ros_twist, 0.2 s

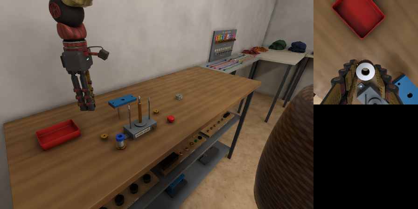R 591 482 147, 0 -1 -100, 90 -44 0, 36. Camera 52 501 409, 77 -42 -49, -47 -88 1

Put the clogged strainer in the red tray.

twist: {linear: {x: 0.073, y: 0.216, z: -0.106}, angular: {x: 0.01, y: 0.00, z: -0.99}}
gripper: {position: 0.033}
